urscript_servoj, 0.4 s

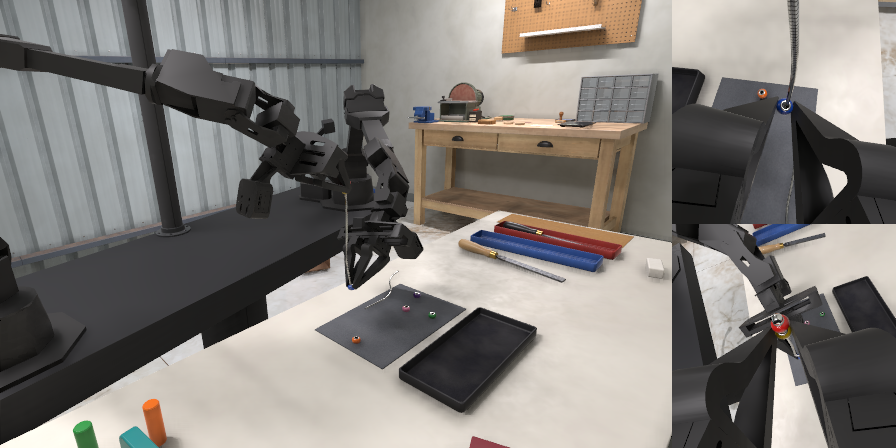R joints 36 8 96 44 44 117, 418 -94 241, 19 73 -66, 97 -26 0, 13. L joints 48 46 66 48 39 90, 425 -75 76, 3 -73 -68, -95 20 -25, 13. Camera 777 -601 389, -56 77 -31, 81 58 -4
servoj([0.6207, 0.1391, 1.6797, 0.7694, 0.7618, 2.0342]) # right
rq_move(205) # right
servoj([0.8354, 0.7980, 1.1532, 0.8310, 0.6857, 1.5685]) # left
rq_move(206) # left

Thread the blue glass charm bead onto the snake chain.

rq_move(244) # right
servoj([0.8354, 0.7817, 1.1546, 0.8649, 0.6945, 1.5328]) # left
rq_move(245) # left
